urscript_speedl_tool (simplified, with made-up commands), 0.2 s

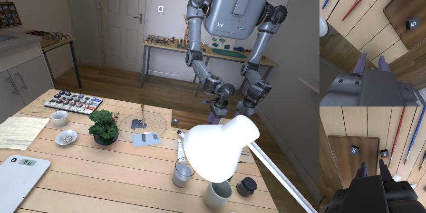R 378 545 634, 1 100 -1, 12 -1 -99, 38. L 555 545 670, 0 100 -1, -53 1 85, 38. Base. Camera 616, 8 59 80, 99 -13 0

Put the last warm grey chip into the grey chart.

right: speedl(in_tool([0.006, 0.028, 0.000, 0.00, 0.00, 0.00]), a=5)
right: rq_move(151)
left: speedl(in_tool([0.000, 0.000, 0.000, 0.00, 0.00, 0.00]), a=5)
left: rq_move(151)
set_base([0.000, 0.000, 0.00])
